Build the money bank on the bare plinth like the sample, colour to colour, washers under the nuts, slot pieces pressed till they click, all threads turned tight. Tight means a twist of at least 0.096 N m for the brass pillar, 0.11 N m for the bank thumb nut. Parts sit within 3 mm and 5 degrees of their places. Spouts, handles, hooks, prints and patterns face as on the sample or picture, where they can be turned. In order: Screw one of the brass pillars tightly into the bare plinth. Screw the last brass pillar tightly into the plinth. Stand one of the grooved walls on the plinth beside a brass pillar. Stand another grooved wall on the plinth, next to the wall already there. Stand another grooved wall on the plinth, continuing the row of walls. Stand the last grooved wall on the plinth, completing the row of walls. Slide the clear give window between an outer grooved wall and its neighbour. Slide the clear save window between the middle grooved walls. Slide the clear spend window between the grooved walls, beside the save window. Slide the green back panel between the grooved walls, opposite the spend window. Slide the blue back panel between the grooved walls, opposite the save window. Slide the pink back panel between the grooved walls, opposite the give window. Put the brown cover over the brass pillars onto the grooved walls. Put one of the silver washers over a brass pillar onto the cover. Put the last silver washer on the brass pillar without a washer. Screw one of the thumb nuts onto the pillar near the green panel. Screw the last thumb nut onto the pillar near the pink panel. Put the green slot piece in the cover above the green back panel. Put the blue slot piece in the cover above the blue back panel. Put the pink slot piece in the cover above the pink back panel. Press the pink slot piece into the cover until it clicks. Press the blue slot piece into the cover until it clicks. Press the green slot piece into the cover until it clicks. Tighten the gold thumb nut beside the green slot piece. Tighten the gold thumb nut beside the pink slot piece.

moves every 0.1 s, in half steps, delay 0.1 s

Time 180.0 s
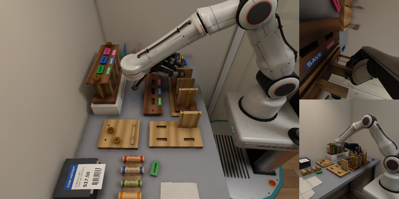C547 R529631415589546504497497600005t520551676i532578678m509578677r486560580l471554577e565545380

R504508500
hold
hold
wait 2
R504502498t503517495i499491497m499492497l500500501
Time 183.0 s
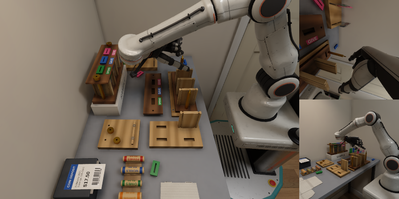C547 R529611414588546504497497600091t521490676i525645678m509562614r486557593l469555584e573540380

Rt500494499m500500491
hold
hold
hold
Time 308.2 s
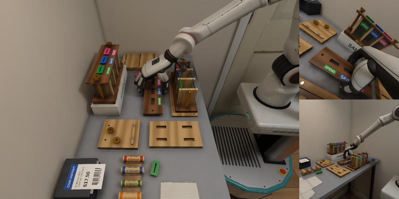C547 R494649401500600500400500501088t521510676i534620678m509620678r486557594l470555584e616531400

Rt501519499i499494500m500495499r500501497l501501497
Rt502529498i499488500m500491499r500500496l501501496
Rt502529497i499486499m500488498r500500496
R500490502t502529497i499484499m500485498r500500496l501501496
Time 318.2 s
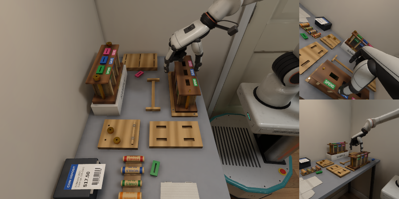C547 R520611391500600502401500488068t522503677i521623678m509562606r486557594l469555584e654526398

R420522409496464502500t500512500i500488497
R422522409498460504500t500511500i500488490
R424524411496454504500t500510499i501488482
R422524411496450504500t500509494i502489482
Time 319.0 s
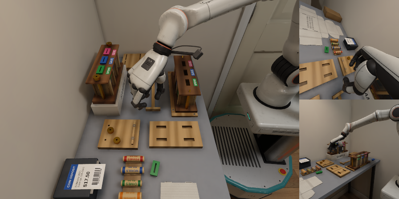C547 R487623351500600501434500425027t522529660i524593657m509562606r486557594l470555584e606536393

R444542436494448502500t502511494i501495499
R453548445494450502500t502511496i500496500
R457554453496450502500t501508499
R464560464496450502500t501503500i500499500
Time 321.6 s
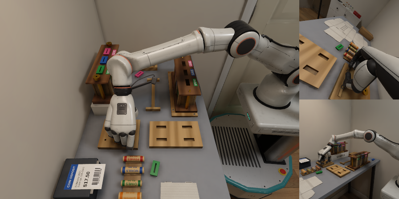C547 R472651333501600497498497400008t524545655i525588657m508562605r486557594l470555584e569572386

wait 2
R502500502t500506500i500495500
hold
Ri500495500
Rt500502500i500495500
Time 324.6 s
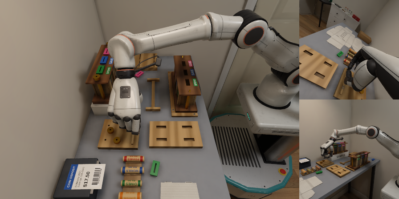C547 R485631342510599496498497400000t524553655i526578657m509562596r486559586l470558578e576561390

R586466558499500484500i501497499r500500499l500500499
R588474560499500484500m500501499r500500498
R588476558501500484500t501504498i501496498m500501497r500501497l500500498
R588478558501500482500r500501497l501501498
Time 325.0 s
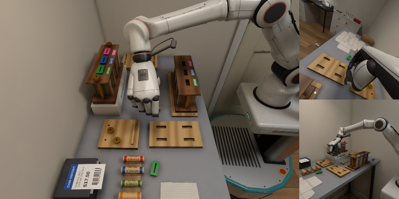C547 R501626353518598496497496400000t524553655i526578657m509563595r486559584l469558576e588547395

R588478558499498482500m500500497
R586480560501498482500l501501499
R586482558501500482500
R583486555501500484500
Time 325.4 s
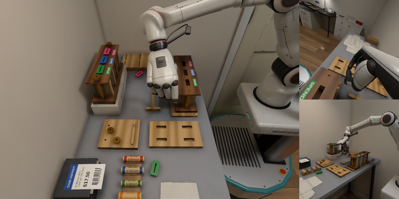C547 R521621366528596495496496400000t524553655i526578657m509563592r486560582l470559575e600539400

R565496544501498488500
R544506529501498490500
R523508514
hold
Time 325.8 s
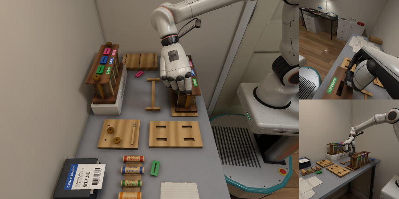C547 R531621372533594495496496400000t524553655i526578657m509563592r486560582l470559575e605536401

hold
Rt500503499i500497498m500500502r500500501l500499501
Rm500500503r500500502l500499502
Rm500500503r500499502
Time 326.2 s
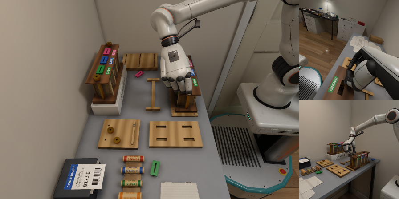C547 R531622373534594496497496400000t524553655i526578657m510563593r486560583l469558576e605536401

Rt501503499m500500503r500499502l501499502
hold
hold
hold
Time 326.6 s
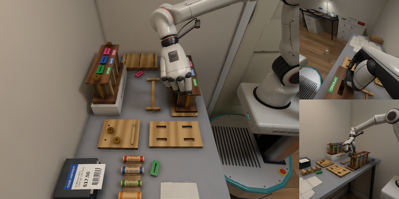C547 R531622373534594496497497400000t524553655i526578657m510562596r486559585l470557577e605536401

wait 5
R502500502
R504502502
R504504502
R502502500
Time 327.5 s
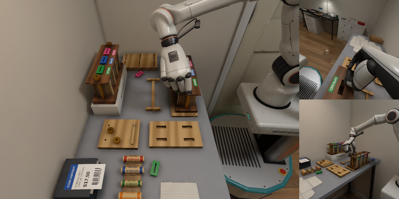C547 R531622373534594496497496400000t524553655i526578657m510562596r486559585l470557577e605536401

R504502500
R506500500
R506500500
R504502500
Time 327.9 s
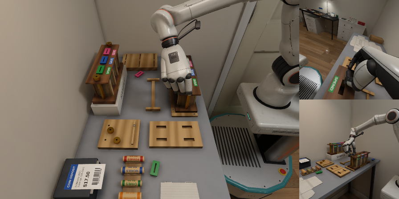C547 R531623373534594496497496400000t524553655i526578657m510562596r486559585l470557577e605536401

R502504502
R502506502
hold
hold
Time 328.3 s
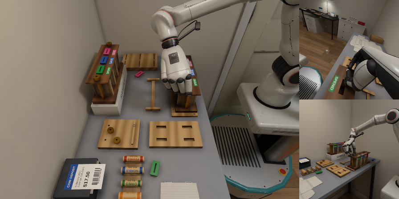C547 R531624373534594496497496400000t524553655i526578657m510563596r486559585l470557577e605536402

hold
R502496500t500501499i500499500
Rt500499500i500499500
Ri500501500
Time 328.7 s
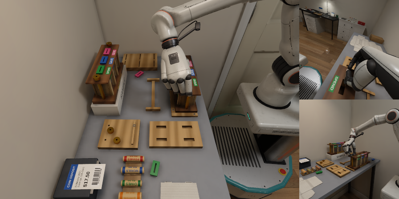C547 R531624373534594496497496400000t524553655i526578657m510563596r486559585l470557577e605536401

Rt500498500i500502500
R502498502t500496500i499505500m500500502r500500502l500500502
Rt500493500i499509500m500500503r500498504l500499503
Rm499500503r500499506l500499505
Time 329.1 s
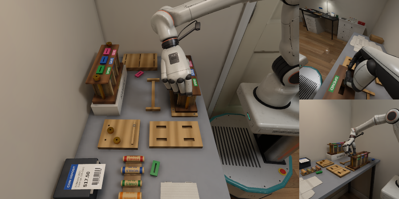C547 R531624373534594496497496400003t524548655i525584657m510562598r486558588l469556579e605536402

R502494500m499500503r500499504l501499504
R502478500m500500503r500500503
R498462500m500500503r500500502l501500502
R481472491500500504500m500500503
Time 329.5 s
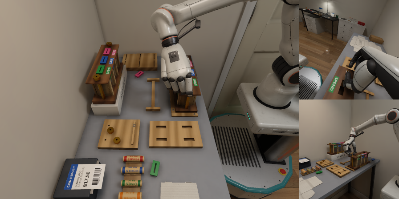C547 R531620373534594495497496400009t524545655i525588657m509562602r486557593l470555584e606536401

R459494483501500508500m500500503l500500501
R436518474501500510500
R420532467499500514500m500500502
R414542464501500516500
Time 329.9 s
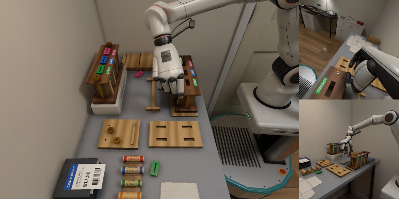C547 R517622367528596496497497400009t524545655i525588657m509562605r486557593l470555584e597541400

R412544464501500518500
R412544462499500520500
R414542464499502520500
R412542464499502520500
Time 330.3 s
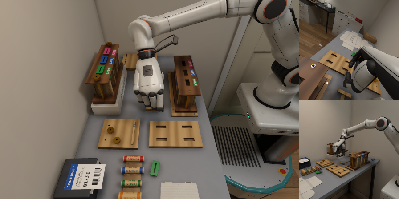C547 R497632358517599497498497400008t524545655i525588657m509562605r486557593l470555584e584551397

R412544466501500520500
R414546466501500520500
R420544467499500518500
R441540476499500516500
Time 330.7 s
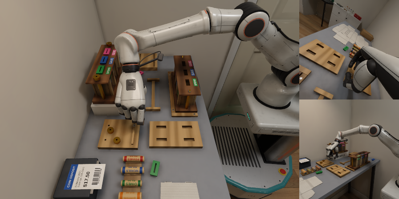C547 R478643351505600497498497400008t524545655i525588657m509562605r486557593l470555584e572565393

R465534486499502512500
R482518495
hold
hold
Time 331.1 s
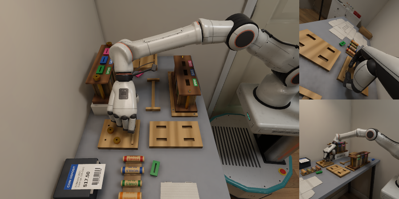C547 R473648348501600497498497400008t524545655i525588657m509562605r486557593l470555584e570569392

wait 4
R502498500
hold
hold
hold
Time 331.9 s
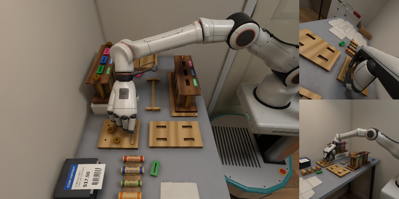C547 R473648348500600497498497400008t524545655i525588657m509562605r486557593l470555584e570568392

R504506502
R504516500
R502516500
R502512500
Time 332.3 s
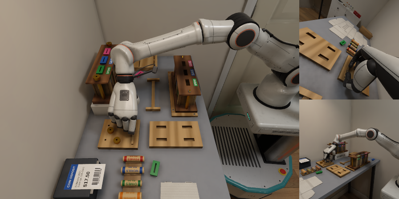C547 R473650348500600497498497400008t524545655i525588657m509562605r486557593l470555584e570569392

R502506502
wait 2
Rt500503500i500497500
Rt500505500i500495500
Ri500495500
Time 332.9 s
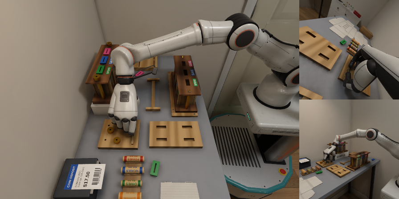C547 R473651348500600497498497400006t524547655i525587657m509562605r486557593l470555584e570569392

Rt500503500i500495500
Rt500502500i501495500
Rt500503500i501495500
Rt500503500i501495500
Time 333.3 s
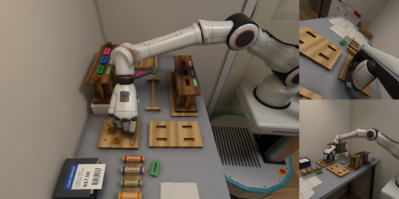C547 R473651348500600497498497400000t524551655i526580657m509562605r486557593l470555584e570569392

Rt500504500i500495500
Rt500499500i499500500
Rt500502499i500498499m500500498r500500499l500500499
Rt501503498i501497498m500499495r500500496l501500496
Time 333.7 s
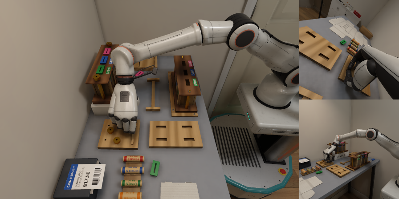C547 R473651348500600497498497400000t524552655i526578657m509562605r486557593l470555584e570569392

R502496500l501501496
R502490500m500500495r500500496l501501496
R502484502t500504499m500500495r500500496l501501496
R502482502t500502499r499500496l500501497
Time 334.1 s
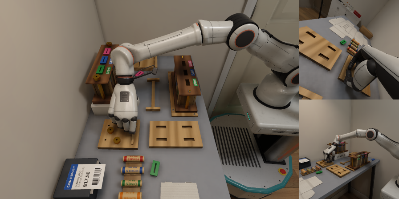C547 R473650348500600497498497400000t525552654i527577656m509562599r486557588l470556580e570569392

R502482502i500498499m500501497r499501497l500501498
R502482500r499502499
Rm500501500
Rl500500501
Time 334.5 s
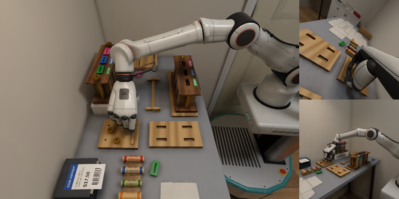C547 R473647348500600497498497400000t524552654i526577656m509563595r486558585l470558577e571568392

R502498502
hold
R504496504
R511484515500500498500
R522470531498500496500
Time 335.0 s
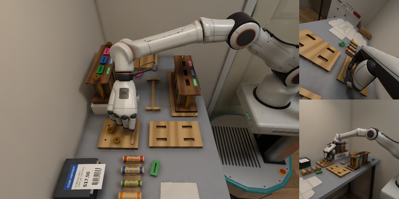C547 R473647349501600497498497400000t524552654i526577656m509563596r486559585l469558578e571567393

R537464554498500494500
R549466573501500492500
R557466582501500490500
R559468584499500488500i500497499
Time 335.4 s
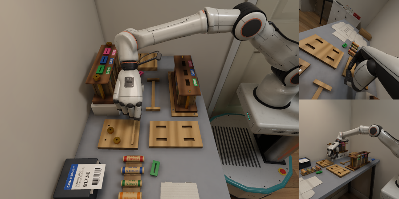C547 R483639364505600496497497400000t524552654i526577656m509563596r486559585l469558578e578558399

R559472584499498488500t500503499l501500499
R559472586501498488500m500500499r500500499
R557470584501500486500t500504499i501496498m500500498r500501498l501500498
R557470584501500486500m500500497r500501497l501501498
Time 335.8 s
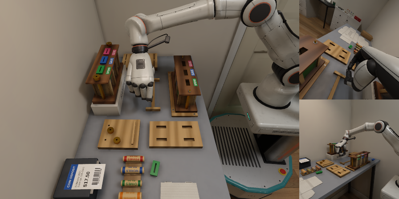C547 R494633380511599496497496400000t524553655i526577657m509563595r486559585l469558577e585551406

R557472584501498488500l500501498
R559472584501498488500m500500498r500501498
R559472586501500486500
R557472584501500486500
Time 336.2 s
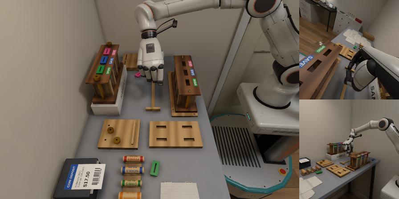C547 R506627399518598495497496400000t524553655i526577657m509563592r486560582l469559575e590547413

R557472584501500486500
R557472584501498486500
R559472584501498488500
R557474582501500488500
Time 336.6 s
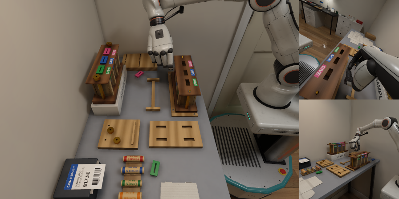C547 R518621418525597495497495400000t524553655i526577657m509563592r486560582l469559575e595545419

R557482582501500486500
R551496575501498486500
R535516550
R518528525503500492500
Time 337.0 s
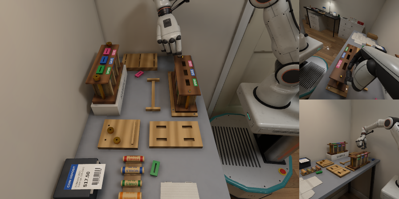C547 R530619435532595494497495400000t524553655i526577657m509563592r486560582l469559575e597546424

R509522509
Rt500503498i500497498
R502498500i500497499m500500502r500499502l501499501
Rm500500503l501499502
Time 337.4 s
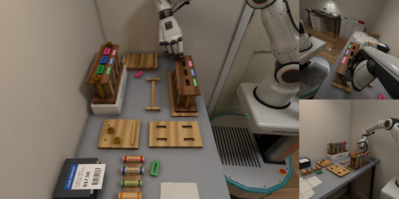C547 R531622437535594495496496400000t524553655i526577657m509563592r486560582l469558575e596547425

Rm500500504r500499503l501499502
Rt501502499l501499502
hold
hold
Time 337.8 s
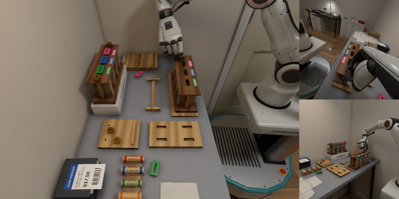C547 R531622437535594496497497400000t524553654i526578657m510563596r486559585l470557577e596547425

hold
hold
R502500498
hold
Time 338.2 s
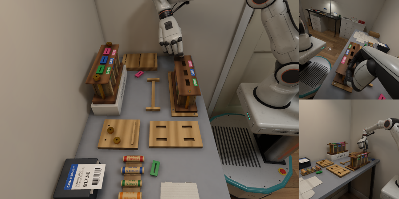C547 R531622437535594496497497400000t524553654i526577657m510563596r486559585l470557578e596547425

hold
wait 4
R502502500
R502504500
R502504500
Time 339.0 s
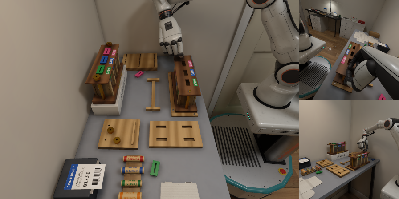C547 R531623437535594496497497400000t524553654i526577657m510563596r486559585l470557578e596547425

R504502498
hold
R506500498t500502500i501496498
hold
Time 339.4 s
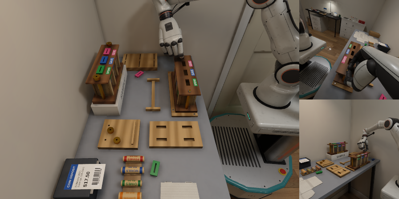C547 R532623436535594496497497400000t524553655i526577657m510563596r486559585l470557578e596546425

R502502500
R500504500
R502506500
hold
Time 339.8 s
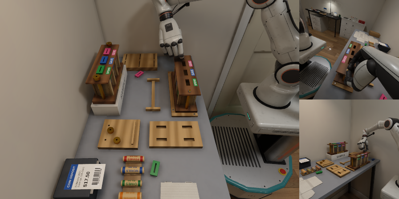C547 R532624436535594496497497400000t524552655i527576657m510563596r486559585l470557578e596547425

hold
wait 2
R502498500t500502499i500499499
R502496500t501500500i500499500
Rt500499500i500501500
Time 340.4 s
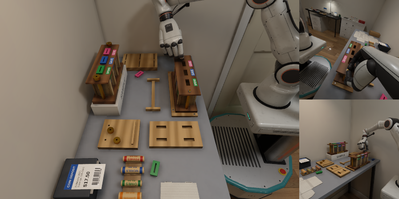C547 R532624437535594496497497400000t524552655i526576657m510563596r486559585l470557578e596547425

Rt500498500i500502500
Rt500497500i500503500
Rt500496500i499506500m500500501r500500501l500500501
Rt500492500i498511500m500500503r500500503l500499502
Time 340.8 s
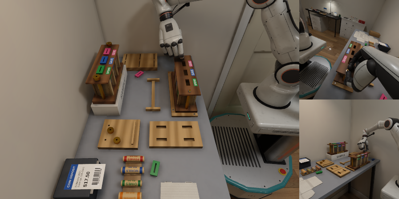C547 R532624437535594496497497400001t524549655i526580657m510563596r486559586l470557578e596547425

R502494498t500487500i498514500r500501504l501498504
R500478498t499485500i498516500m499500503r500500503l501498504
R498460496500504502500t499491500m499499506r500500503l500500502
R489466481500514506500t499497499r500500503l500500502
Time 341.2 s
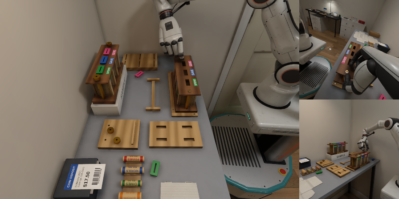C547 R531620436534594495495497400025t523534655i524598657m509562601r486559590l470555582e597546425

R478482465501526510500t500500499m500500504r500499503l500500502
R469496452501534512500l501500502
R463504446501536512500
R462508441503536514500r500499501
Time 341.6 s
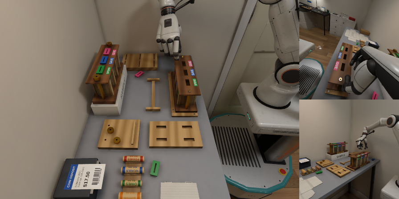C547 R524618426526596490473497404026t523534654i523600657m509562605r486558593l470555584e603540420

R460510437505536514500
R456512433505538514500
R452514429505538514500
R449514423507538516500
